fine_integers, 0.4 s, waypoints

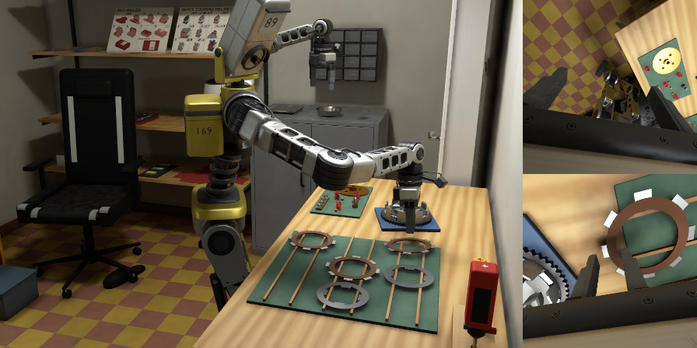R 487 -323 46, 4 -12 -99, -45 -89 9, 31. L 378 331 351, 0 0 -100, 35 -94 0, 110. Base. Camera -76 -1640 640, 11 95 -30, 99 -12 -1
48710,-32329,4599,29534,-6917,933,3107,37838,33131,35085,-30901,-5605,13,11000,0,0,0

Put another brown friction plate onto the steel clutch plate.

48824,-32557,2121,29498,-7043,914,3107,37841,33138,35081,-30900,-5604,12,11000,-1,0,-1
